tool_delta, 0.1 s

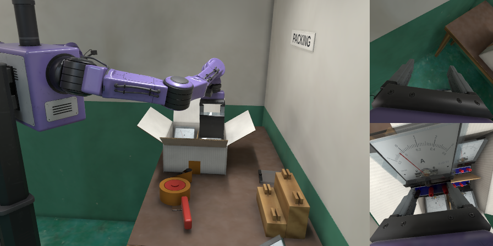R 115 401 1215, 0 100 -4, -100 0 8, 73. L -439 320 1575, 48 79 38, 62 0 -79, 82. Base. Camera 601, 0 32 95, 100 -1 0

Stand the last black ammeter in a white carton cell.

R498500510500499501490 L500501499 B500500500
